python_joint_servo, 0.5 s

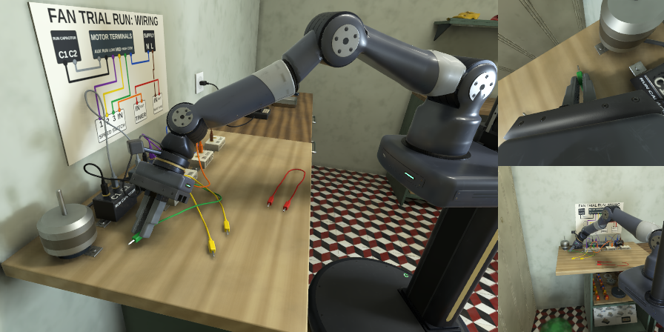R joints -8 82 33 43 44 104, 784 205 30, 36 53 -77, 84 -54 3, 10. Torso joints 542. Base. Camera 649 649 388, -12 -89 -44, -99 10 6
arm.servo_j([-0.135, 1.440, 0.574, 0.746, 0.770, 1.810])
arm.gripper.move(0.010)
torso.move(0.542)
base.move(0.000, 0.000, 0.000)

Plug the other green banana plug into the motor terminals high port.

arm.servo_j([-0.154, 1.117, 0.878, 0.341, 0.847, 1.742])
arm.gripper.move(0.000)
